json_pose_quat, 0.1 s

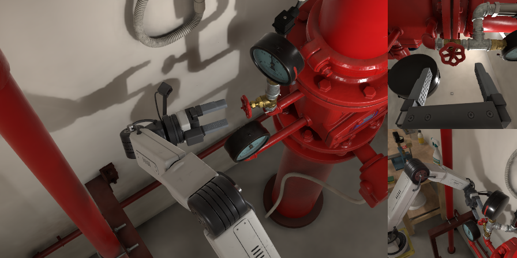R 524 -128 1182, -25 -97 0, 14 -4 99, 68. Camera 71 183 2429, 34 -18 -92, -54 -84 -3
{"arm": {"position": [0.524, -0.128, 1.182], "rotation": [0.693, 0.706, -0.040, -0.139], "gripper": 0.068}}

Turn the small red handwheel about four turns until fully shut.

{"arm": {"position": [0.516, -0.157, 1.183], "rotation": [0.691, 0.708, -0.040, -0.143]}}
